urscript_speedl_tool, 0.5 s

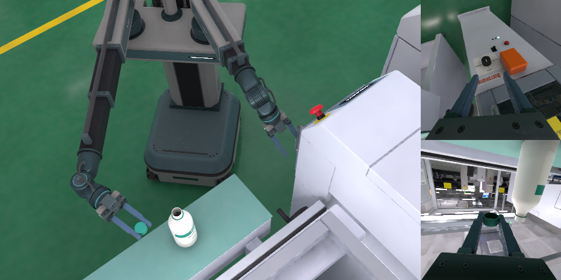R -292 1144 462, 79 -1 -61, 61 0 79, 32. L 165 1338 824, 48 81 -34, 82 -27 51, 56. Camera 2229, -7 84 54, 100 9 0

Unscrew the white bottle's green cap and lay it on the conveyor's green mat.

speedl(in_tool([0.110, 0.000, -0.002, 0.00, 0.00, 0.00]), a=5) # right
rq_move(255) # right
speedl(in_tool([0.055, -0.027, 0.085, 0.01, 0.03, 0.00]), a=5) # left
rq_move(77) # left
